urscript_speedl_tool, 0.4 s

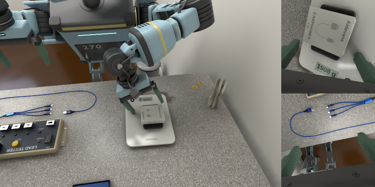R -358 329 405, 0 100 0, -99 0 -12, 110. L 20 495 355, 45 88 -13, -89 43 -14, 107. Camera 1462, 0 77 64, 100 0 0

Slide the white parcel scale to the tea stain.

speedl(in_tool([0.000, 0.000, 0.000, 0.00, 0.00, 0.00]), a=5) # right
rq_move(0) # right
speedl(in_tool([-0.079, 0.063, -0.045, -0.02, -0.01, 0.00]), a=5) # left
rq_move(0) # left
